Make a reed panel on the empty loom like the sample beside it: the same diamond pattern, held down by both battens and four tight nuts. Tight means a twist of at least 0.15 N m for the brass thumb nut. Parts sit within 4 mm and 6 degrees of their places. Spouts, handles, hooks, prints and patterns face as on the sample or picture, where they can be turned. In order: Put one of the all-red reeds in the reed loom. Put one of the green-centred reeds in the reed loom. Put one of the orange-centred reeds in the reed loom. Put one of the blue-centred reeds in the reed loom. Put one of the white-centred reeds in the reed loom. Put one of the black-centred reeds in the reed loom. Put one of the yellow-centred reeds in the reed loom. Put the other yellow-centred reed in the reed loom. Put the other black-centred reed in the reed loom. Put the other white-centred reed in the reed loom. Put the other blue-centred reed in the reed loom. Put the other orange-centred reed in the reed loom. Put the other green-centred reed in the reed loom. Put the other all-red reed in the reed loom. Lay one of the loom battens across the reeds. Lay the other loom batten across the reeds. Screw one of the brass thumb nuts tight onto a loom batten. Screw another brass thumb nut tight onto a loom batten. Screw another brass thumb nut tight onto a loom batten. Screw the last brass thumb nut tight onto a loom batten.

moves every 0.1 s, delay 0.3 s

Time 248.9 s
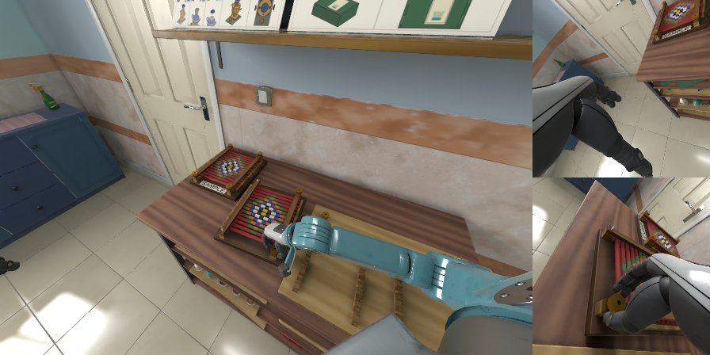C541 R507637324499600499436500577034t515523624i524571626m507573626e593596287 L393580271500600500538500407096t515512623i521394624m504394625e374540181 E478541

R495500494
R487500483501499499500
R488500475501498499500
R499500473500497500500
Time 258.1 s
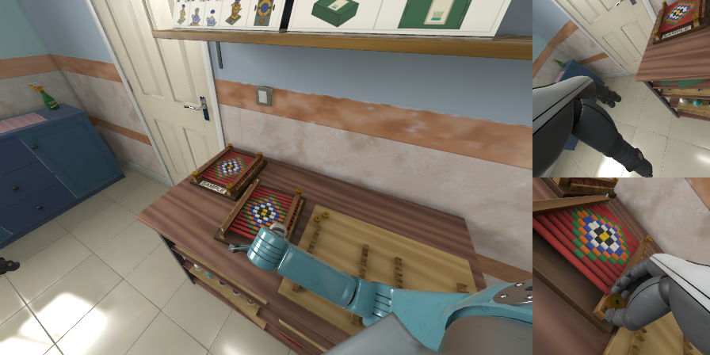C541 R507637324500600500534500594023t515527624i525565626m506566626e564611276 L393580271500600500538500407096t515512623i521394624m504394625e374540181 E478541

R501500499500443500500t500496500i499505500
R501500500500442500500m500503500
R501500501500442501500
R501500500499442501500m500499500
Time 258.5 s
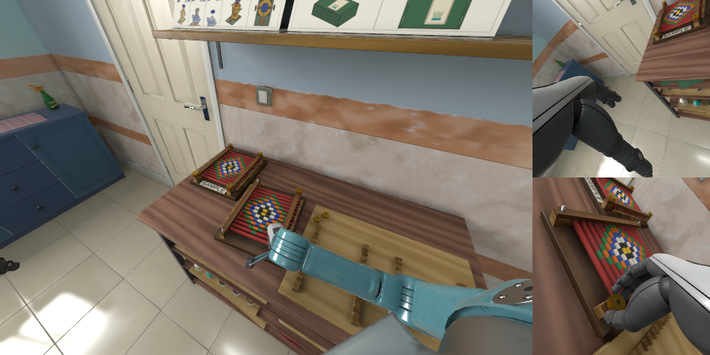C541 R507637324500600500473500596032t515523624i525570625m506571625e583604282 L393580271500600500538500407096t515512623i521394624m504394625e374540181 E478541

R501499501499442501500
R501499502499444501500e510459535
R502499504500448501500
R501499504500449501500
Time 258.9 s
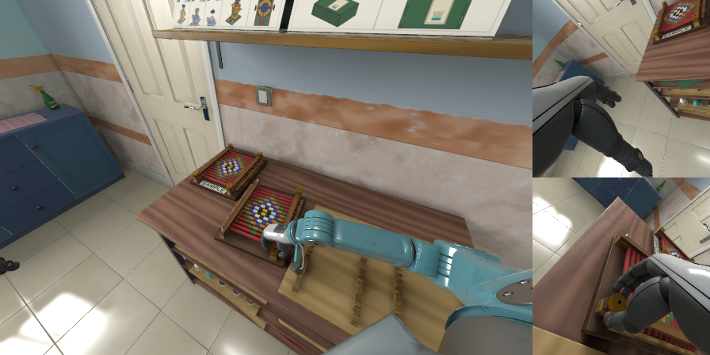C541 R507638323501600500410501544034t515522624i524571626m506572625e598587294 L393580271500600500538500407096t515512623i521394624m504394625e374540181 E478541

R500500502500447501500
R498499501499450501500
R498498500499469501500
hold
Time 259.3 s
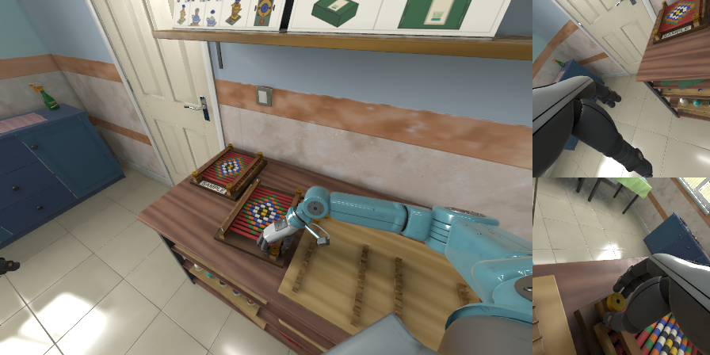C541 R507638325500600500404500471034t515522624i524571626m506571625e593579305 L393580271500600500538500407096t515512623i521394624m504394625e374540181 E478541

hold
hold
R500501501501501499500t500501500i500498499
R500502501t500506500i500494499m500494500
